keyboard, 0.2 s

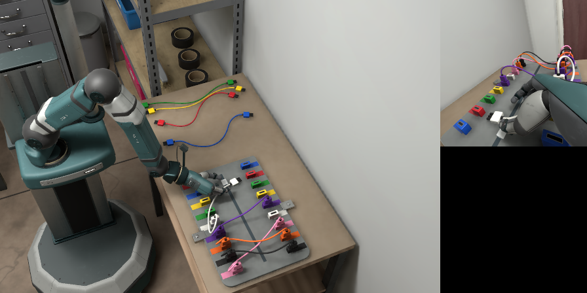R 6 1387 1012, 72 53 45, 53 0 -85, 24, tips 15 20 124, 15 75 125, 6 43 74. Base. Camera 1434, 0 76 65, 100 0 0

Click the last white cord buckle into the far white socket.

> d14 f12 w9 q2 x1
